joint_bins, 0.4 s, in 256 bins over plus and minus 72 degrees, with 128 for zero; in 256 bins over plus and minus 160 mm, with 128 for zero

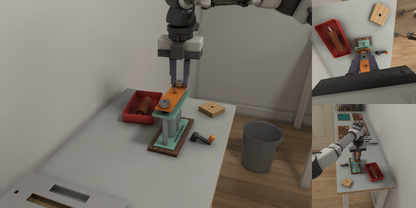R joints 37 110 -85 95 -70 93 136, 742 120 145, 0 0 -100, -97 -24 0, 23. Torso joints 532. Base. Camera 449 726 451, 46 -74 -49, -86 -51 -2

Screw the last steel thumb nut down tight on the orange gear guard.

128 131 125 128 131 125 160 88 128 128 128 128
